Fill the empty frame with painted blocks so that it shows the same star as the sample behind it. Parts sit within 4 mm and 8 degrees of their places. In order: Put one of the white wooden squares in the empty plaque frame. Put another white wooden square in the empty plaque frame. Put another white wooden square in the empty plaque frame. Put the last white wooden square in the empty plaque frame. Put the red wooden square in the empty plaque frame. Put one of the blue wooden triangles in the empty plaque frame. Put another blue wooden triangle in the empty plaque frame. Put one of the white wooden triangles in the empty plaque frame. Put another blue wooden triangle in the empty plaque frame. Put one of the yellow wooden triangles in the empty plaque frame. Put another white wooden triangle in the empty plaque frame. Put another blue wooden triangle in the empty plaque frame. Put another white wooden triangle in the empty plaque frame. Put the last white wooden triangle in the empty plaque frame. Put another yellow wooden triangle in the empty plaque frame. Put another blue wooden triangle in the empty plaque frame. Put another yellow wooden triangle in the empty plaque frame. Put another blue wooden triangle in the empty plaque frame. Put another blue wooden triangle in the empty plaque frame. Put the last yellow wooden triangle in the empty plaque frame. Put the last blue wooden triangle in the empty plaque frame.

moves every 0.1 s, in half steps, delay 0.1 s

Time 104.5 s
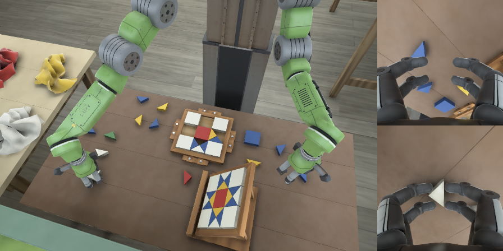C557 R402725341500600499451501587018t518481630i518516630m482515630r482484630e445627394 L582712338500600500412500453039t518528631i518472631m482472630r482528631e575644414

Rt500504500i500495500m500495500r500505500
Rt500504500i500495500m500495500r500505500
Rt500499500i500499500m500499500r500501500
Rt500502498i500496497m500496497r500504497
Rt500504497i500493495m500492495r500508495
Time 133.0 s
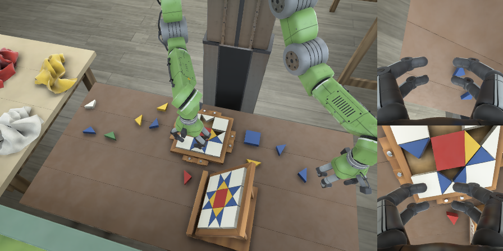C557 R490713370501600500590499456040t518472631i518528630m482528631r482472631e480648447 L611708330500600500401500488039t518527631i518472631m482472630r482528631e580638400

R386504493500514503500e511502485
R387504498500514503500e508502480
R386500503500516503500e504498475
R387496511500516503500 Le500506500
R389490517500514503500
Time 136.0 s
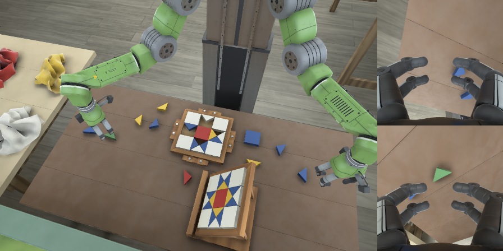C557 R406708382500600500567500425040t518472631i518528630m482528631r482472631e467646429 L611709332500600500401500488039t518527631i518472631m482472630r482528631e580639402

B455472502
B449469502
B447468502
B449468503
B455471503
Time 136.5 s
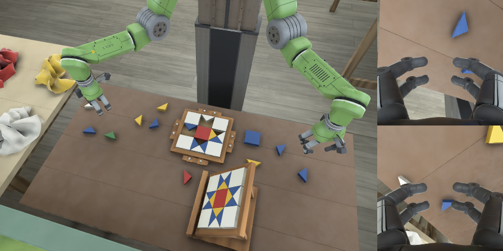C557 R399708408500600499567499426040t518472631i518528630m482528631r482472631e460646455 L604707360500600499401500487039t518527631i518472631m482472630r482528631e572639429

B462476502
B472483501
B484490501
hold
hold
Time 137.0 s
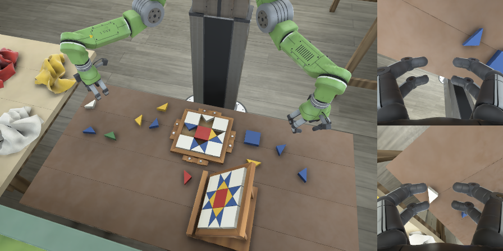C557 R393708428500600499567499426040t518472631i518528630m482528631r482472631e454646475 L598707381500600499401500487039t518527631i518472631m482472630r482528631e567639449

hold
hold
hold
hold
hold
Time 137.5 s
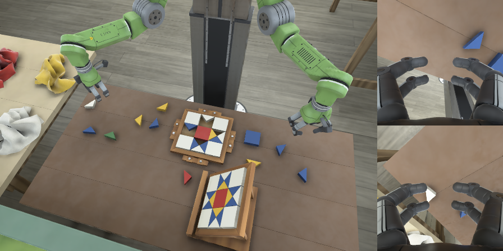C557 R394708426500600500568500426040t518472631i518528630m482528631r482472631e454646475 L599708379500600500401500487039t518527631i518472631m482472630r482528631e567639449

hold
hold
hold
R489502498
R473506497
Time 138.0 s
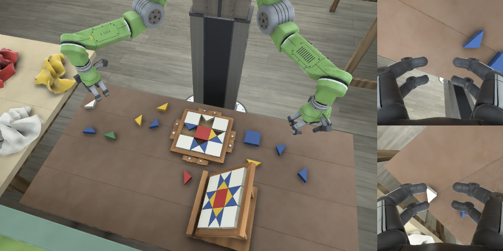C557 R394708427500600500568500426040t518472631i518528630m482528631r482472631e454646475 L598708379500600500401500487039t518527631i518472631m482472630r482528631e567639449

R455510496
R442512495
R449518495
R462522495501502502500
R480522497
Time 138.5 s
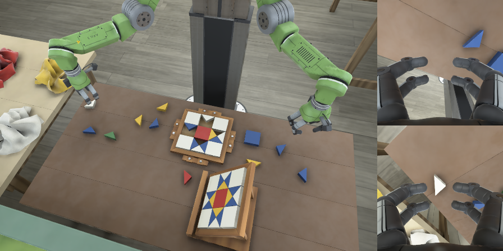C557 R381712425501600500567500426040t518472631i518528630m482528631r482472631e445644470 L598708379500600500401500487039t518527631i518472631m482472630r482528631e567639449

R493518500
hold
hold
hold
R501500502
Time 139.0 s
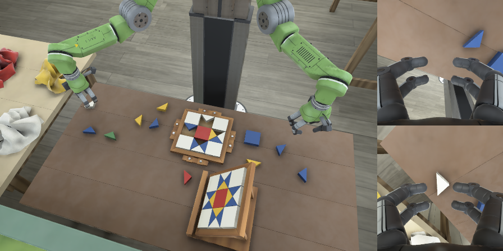C557 R380715425500600500567500426040t518472631i518528630m482528631r482472631e443644468 L598708379500600500401500487039t518527631i518472631m482472630r482528631e567639450

R501502502t500504500i500498500m500497500r500503500
R503516500t500506500i500495500m500495500r500505500
R504530502r500505500
R502538503i500495500m500495500r500505500
R501538502i500496500m500495500r500505500
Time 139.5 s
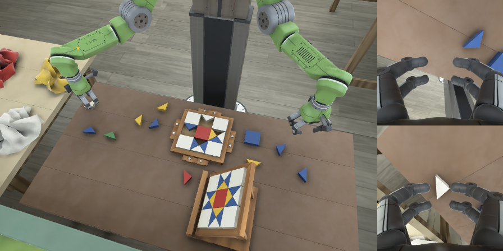C557 R380720425500600501567500426031t518477631i518524630m482523630r482477631e443645468 L598708379500600500401500487039t518527631i518472631m482472630r482528631e567639449

R501528502t500501500i500496500m500495500r500505500
R501514502t500502500i500496500m500495500r500505500
Rt500503500i500496500m500495500r500505500
Rt500504500i500496500m500495500r500505500
Rt500504500i500496500m500495500r500505500
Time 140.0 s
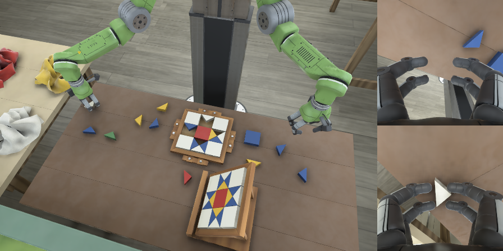C557 R380725425500600500567500426022t518480631i518518630m482516630r482484631e442645468 L598708379500600500401500487039t518527631i518472631m482472630r482528631e567639450

Rt500504500i500496501m500495500r500505500
Rt500504500i500496501m500495500r500505500
Rt500504500i500495500m500495500r500505500
Rt500504500i500495500m500495500r500505500
Rt500500499i500498499m500498499r500502499
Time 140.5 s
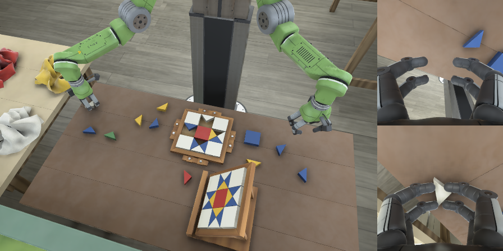C557 R380725425500600500567500426013t518485631i518514632m482511631r482489632e442645468 L598708379500600500401500487039t518527631i518472631m482472630r482528631e567639450

Rt500503497i500494496m500495496r500506496
Rt500505496i500491494m500491494r500509494
Rt500506496i500490494m500490494r500511493
hold
R501496502500498500500
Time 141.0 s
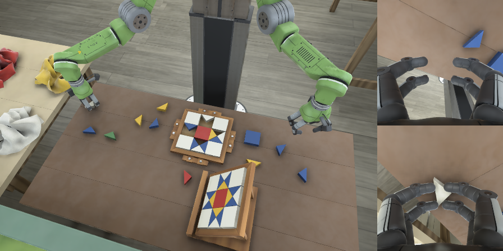C557 R380725425500600500567500426012t518485630i518514631m482511631r482489631e442645468 L598708379500600500401500487039t518527631i518472631m482472630r482528631e567639449

R504480502
R512462499500498500500
R538452487500494500500
R566452479500490500500
R587460474499488498500
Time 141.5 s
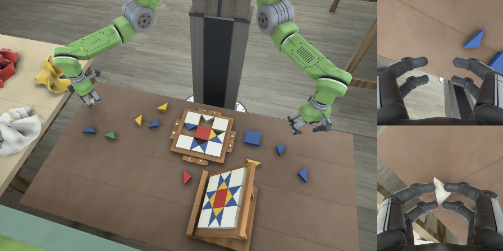C557 R385717423499600500570501428012t518486630i518514631m482511631r482489631e445646469 L598708379500600500401500487039t518527631i518472631m482472630r482528631e567639450

R596468469499486498500
R601478466502486499500
R603486465502488499500
R604492466499488498500
R604496466499486498500
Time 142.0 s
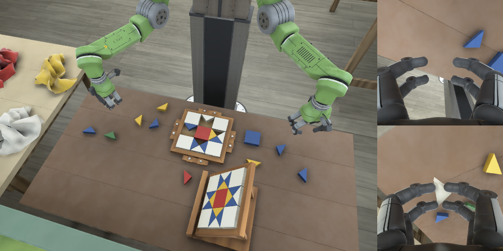C557 R411711414499600501577501437012t518486630i518514631m482511631r482488631e458647474 L599708379500600500401500487039t518527631i518472631m482472630r482528631e567639449

R604498466500486497500
R604500466500486497500
R604500466498488497500
R604500466498488497500t500505498m500490494
R604500466499486498500
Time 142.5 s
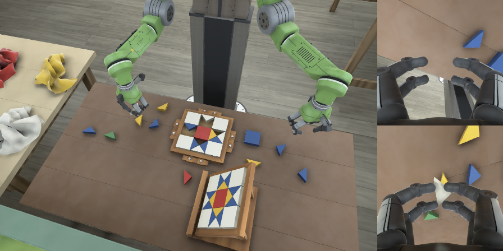C557 R438710405499600500584501446012t518486630i518514631m482511631r482488631e464648477 L599708379500600500401500487039t518527631i518472631m482472630r482528631e567639449

R606502465499486498500
R604504466500486497500
R604506466500486497500
R604508466499488498500
R601512466498488497500
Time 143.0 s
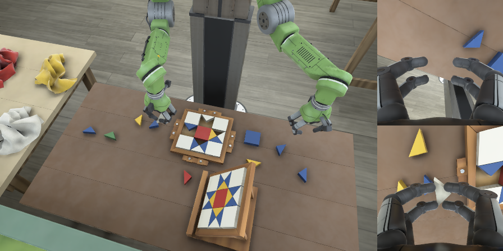C557 R466711395499600501591501458012t518486631i518514631m482511631r482488631e466648473 L599708379500600500401500487039t518527631i518472631m482472630r482528631e567639449

R590516471498488497500
R574518476499490498500
R549520486499492498500
R527520493
R510512497
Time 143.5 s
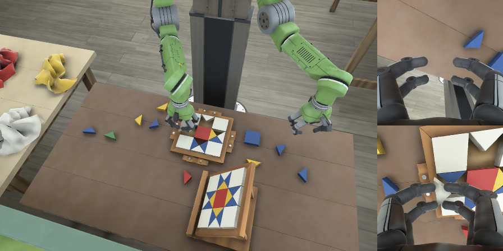C557 R485716389499600500594501466012t518486631i518514631m482511631r482488631e471648465 L599708379500600500401500487039t518527631i518472631m482472630r482528631e567639450

hold
hold
hold
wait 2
R497500502
hold
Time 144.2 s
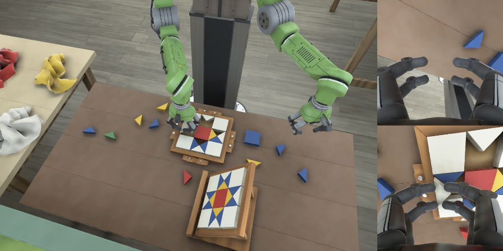C557 R485717389500600500594500466012t518486631i518514631m482511631r482488631e471648464 L599708379500600500401500487039t518527631i518472631m482472630r482528631e567639450

hold
hold
R498500504
R498504504500498500500
R497508502
R497510502
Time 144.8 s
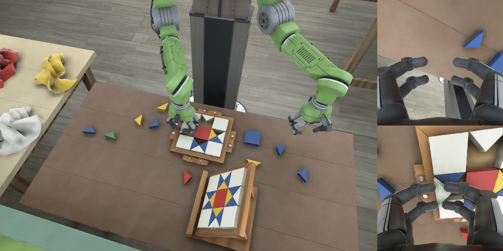C557 R485718389500600500594500467012t518486631i518514631m482511631r482488631e471648465 L599708379500600500401500487039t518527631i518472631m482472630r482528631e567639450

R500508503
R503508500
R503508500
R501510502
R500508503
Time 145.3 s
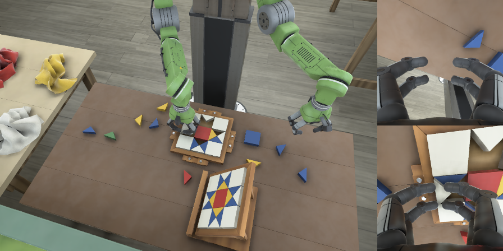C557 R485721389500600500594500467012t518486631i518514631m482511631r482488631e471648464 L599708379500600500401500487039t518527631i518472631m482472630r482528631e567639450

R496502505
R495498506
hold
hold
R498500501t500503498i500491495m500492495r500510494
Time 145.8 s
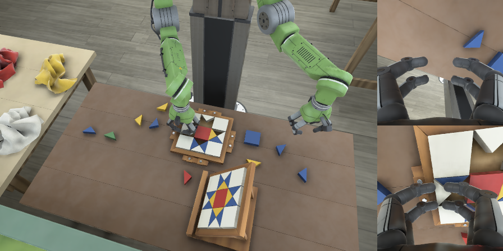C557 R485721389500600500594500467012t518486631i518514631m482511631r482488631e471648465 L599708379500600500401500487039t518527631i518472631m482472630r482528631e567639450

R498502501t500501499i500497498m500497498r500504498
Rt500499500i500501500m500501500r500499500
hold
Rt500498500i500502500m500502500r500498500
R498496504t500496500i500504500m500506500r500494500
R487484507500496500500t500491500i500509500m500511500r500489500
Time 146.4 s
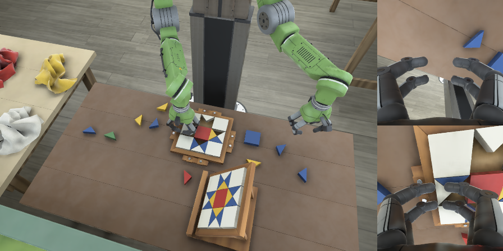C557 R485722389500600500594500467014t518485631i518515631m482512631r482488631e471648464 L599708379500600500401500487039t518527631i518472631m482472630r482528631e567639449

R473472510500494500500t500488500i500513500m500515500r500486500
R443468517500490500500t500491500i500510500
R414474525502486499500
R396482531500482500500r500497499
R390488533500482500500
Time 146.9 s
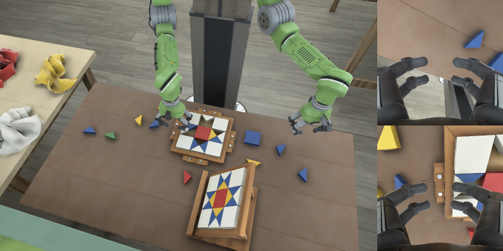C557 R474716392500600500596500473039t518472631i518527631m482527631r482473631e468649469 L599708379500600500401500487039t518527631i518472631m482472630r482528631e567639449

R389490534501482502500
R392492532501484502500
R401492527501484502500
R416496524501486502500
R444508518500490503500
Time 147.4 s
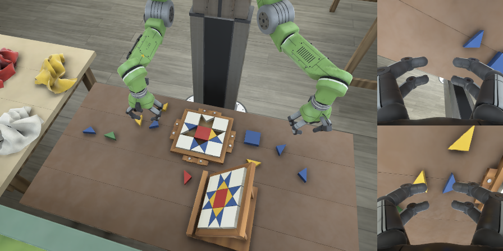C557 R446713400501600500599499489040t518472631i518528631m482528631r482472631e464648475 L599708379500600500401500487039t518527631i518472631m482472630r482528631e567639449

R469516512
R489512505501498502500
hold
hold
hold
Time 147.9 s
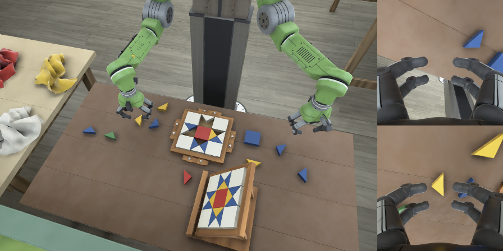C557 R438715403500600500600500494040t518472631i518528631m482528631r482472631e463648475 L599708379500600500401500487039t518527631i518472631m482472630r482528631e567639449

R498514501t500505500i500497499m500497500r500503500
R500530500t500507500i500494499m500495500r500505500
R501540502m500495500
R501540502i500495500m500495500r500505500
R500528503i500495500m500495500r500505500
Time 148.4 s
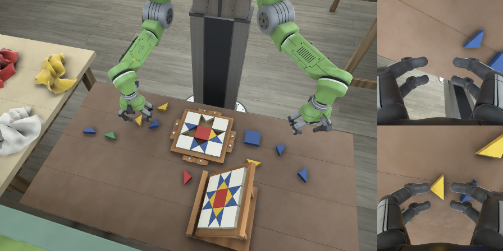C557 R438721402500600501600500494029t518478631i518523630m482524631r482476630e463649474 L599708379500600500401500487039t518527631i518472631m482472630r482528631e567639449

R498512501t500501500i500495500m500495500r500505500
Rt500502500i500495500m500495500r500505500
Rt500503500i500495500m500495500r500505500
Rt500504500i500495500m500495500r500505500
Rt500504500i500495500m500495500r500505500
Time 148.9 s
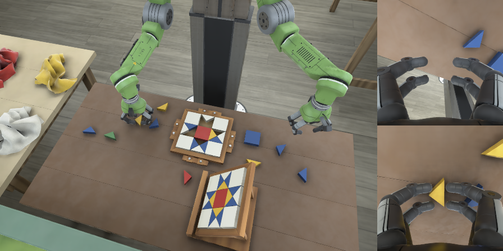C557 R438725402500600500600500494020t518481631i518517630m482517631r482483630e463650474 L599708379500600500401500487039t518527631i518472631m482472630r482528631e567639450

Rt500504500i500495500m500495500r500505500
Rt500504500i500495500m500495500r500505500
Rt500504500i500495500m500495500r500505500
Rt500500499i500499499m500499499r500501499
Rt500502498i500495497m500495497r500505497
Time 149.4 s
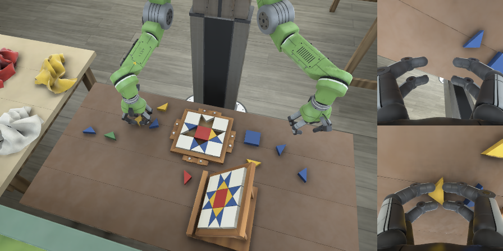C557 R438725402500600500600500494010t518485632i518511631m482512632r482488631e463650474 L599708379500600500401500487039t518527631i518472631m482472630r482528631e567639449

Rt500505496i500492494m500492494r500508494
R501498502i500492495
R501482502t500504497i500493496m500493496r500507496
R507464500500502500500
R530452493500504500500r500508496
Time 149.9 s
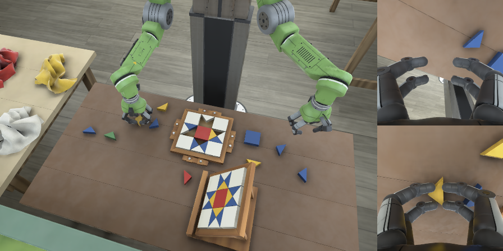C557 R438723403500600500600500494010t519485631i518511630m482511631r482488631e463649474 L599708379500600500401500487039t518527631i518472631m482472630r482528631e567639449

R554450486500508500500m500492496
R578460481500510500500t500505497i500492495m500491495r500509495
R591474476500510500500t500506497i500491495r500510495
R597486474500510500500
R599494473499510498500r500510494
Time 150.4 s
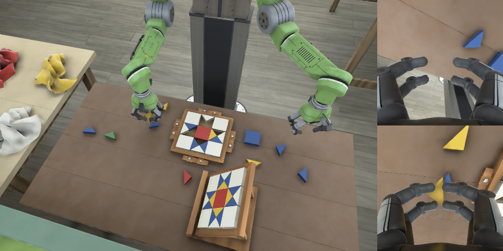C557 R453713398499600500599501487009t519485631i518511630m482511631r482488631e465648474 L599708379500600500401500487039t518527631i518472631m482472630r482528631e567639449

R600498474500510497500m500490494
R600500474500510497500
R599500473499508498500
R596504475499508498500
R585508478499508498500
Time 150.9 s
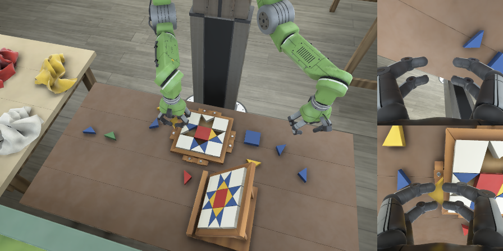C557 R480712391499600500598501478009t519486631i518511630m482511631r482488631e469648467 L599708379500600500401500487039t518527631i518472631m482472630r482528631e567639450

R570514484500508497500
R545518490
R521520495499502498500
hold
R500502503
